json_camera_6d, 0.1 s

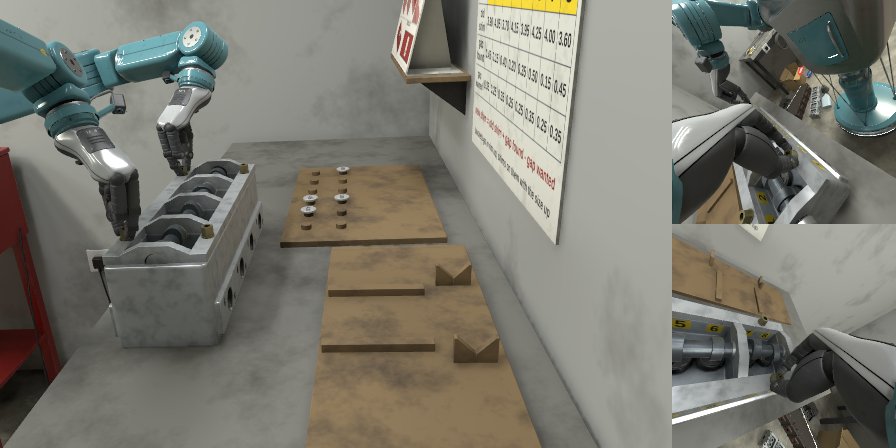R -281 6 770, 4 93 37, 70 24 -67, 2, tips 14 35 124, 16 58 125, 7 45 63. L -275 -103 1037, 5 93 38, 29 -37 88, 2, tips 16 -35 124, 16 -58 125, 7 -45 63. Base. Camera 430, -4 -93 -38
{"right": {"position": [-0.281, 0.006, 0.770], "rotation": [0.713, -0.291, 0.638, 0.700, 0.237, -0.673], "gripper": 0.002, "thumb": [0.014, 0.035, 0.124], "index": [0.016, 0.058, 0.125], "middle": [0.007, 0.045, 0.063]}, "left": {"position": [-0.275, -0.103, 1.037], "rotation": [-0.956, -0.067, 0.286, 0.290, -0.373, 0.881], "gripper": 0.002, "thumb": [0.016, -0.035, 0.124], "index": [0.016, -0.058, 0.125], "middle": [0.007, -0.045, 0.063]}, "base": [0.000, 0.000, 0.000]}

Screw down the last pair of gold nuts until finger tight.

{"right": {"position": [-0.280, 0.005, 0.770], "rotation": [0.865, -0.221, 0.450, 0.500, 0.303, -0.812], "gripper": 0.000, "thumb": [0.019, 0.053, 0.117], "index": [0.019, 0.043, 0.119], "middle": [0.007, 0.045, 0.063]}, "left": {"position": [-0.274, -0.103, 1.038], "rotation": [-0.857, -0.154, 0.491, 0.513, -0.345, 0.786], "gripper": 0.000, "thumb": [0.016, -0.051, 0.118], "index": [0.019, -0.039, 0.118], "middle": [0.007, -0.045, 0.063]}, "base": [0.000, 0.000, 0.000]}
